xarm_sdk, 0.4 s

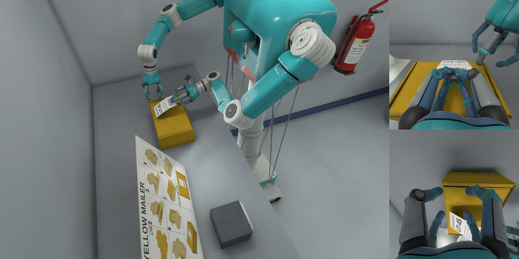R 498 -143 140, 9 10 -99, -69 72 1, 59, tips 0 -36 123, 36 0 123, 0 36 123, -36 0 123. L 419 -48 151, 97 -1 -26, 17 -71 68, 0, tips 0 7 122, 7 0 122, 0 -6 123, -6 0 123. Base. Camera 545 787 891, -16 -64 -75, -95 31 -6
right.set_servo_cartesian([497.9, -143.1, 139.8, 179.2, 7.6, -136.5])
right.set_gripper_position(399)
right.move_thumb(0.0, -36.2, 123.3)
right.move_index(36.3, 0.0, 122.9)
right.move_middle(0.0, 36.3, 122.8)
right.move_ring(-36.3, 0.0, 123.1)
left.set_servo_cartesian([419.4, -48.4, 151.4, 110.6, -43.1, 74.8])
left.set_gripper_position(0)
left.move_thumb(0.0, 6.6, 122.2)
left.move_index(6.8, 0.0, 122.4)
left.move_middle(0.0, -5.8, 123.3)
left.move_ring(-6.2, 0.0, 122.7)
base.move(0.0, 0.0, 0.0)

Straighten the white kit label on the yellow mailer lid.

right.set_servo_cartesian([497.8, -143.0, 140.0, 179.2, 7.6, -136.5])
right.set_gripper_position(398)
right.move_thumb(0.0, -36.2, 122.7)
right.move_ring(-36.3, 0.0, 123.2)
left.set_servo_cartesian([413.7, -51.9, 133.8, 112.7, -42.7, 73.5])
left.move_thumb(0.0, -4.9, 115.1)
left.move_index(-9.2, 1.0, 112.5)
left.move_middle(0.0, 16.2, 107.3)
left.move_ring(12.4, 0.0, 109.8)
